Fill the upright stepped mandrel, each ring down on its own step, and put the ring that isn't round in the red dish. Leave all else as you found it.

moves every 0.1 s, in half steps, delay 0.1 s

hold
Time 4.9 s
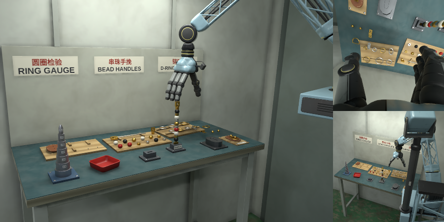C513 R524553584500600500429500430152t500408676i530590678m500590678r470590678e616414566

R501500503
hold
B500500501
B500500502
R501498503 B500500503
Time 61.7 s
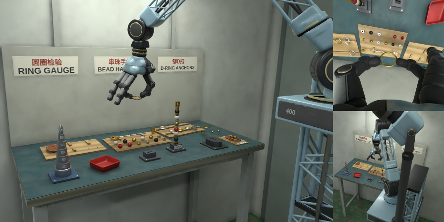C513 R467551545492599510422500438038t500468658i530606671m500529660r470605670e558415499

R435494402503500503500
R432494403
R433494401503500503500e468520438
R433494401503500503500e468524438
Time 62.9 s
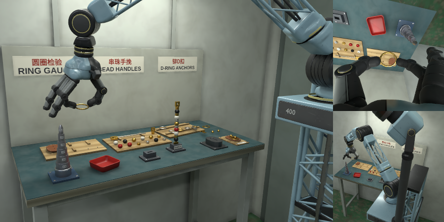C513 R426550486488598516422500438038t500468658i530606671m500529660r470605670e539431467

R455522433
R467526451
R480526473
R491520486
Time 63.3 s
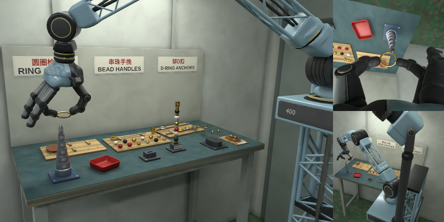C513 R417554472487598516422500438038t500468658i530606671m500529660r470606670e532441460

hold
hold
R499500502
hold
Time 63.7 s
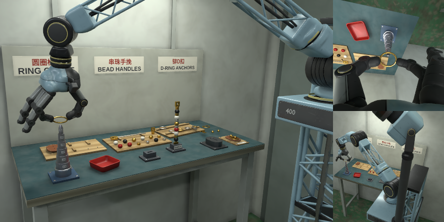C513 R415557470487598516422500437038t500468658i530606671m500529660r470606670e531443459

hold
hold
hold
R503516499
R503536499
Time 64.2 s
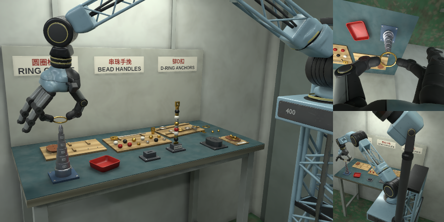C513 R415557470487598516422499437038t500468658i530606671m500529660r470606670e531443460

R503560499
R501574498
R500580500
R500576500500500500500t500504498m500497499r500500501
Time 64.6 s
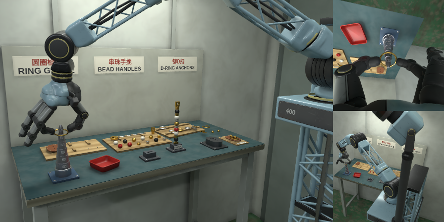C513 R416569470487598516422500437038t500468658i530606671m500529660r470606670e528448459

R500566500
R501552498
R501536496
R503522497
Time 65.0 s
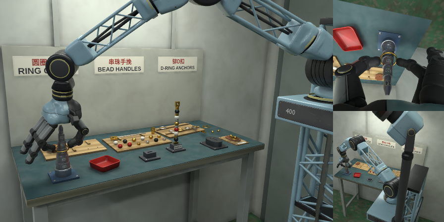C513 R416582470487598516422500437038t500468658i530606671m500530660r470606671e524455459

R503510499
hold
hold
R500500500
hold
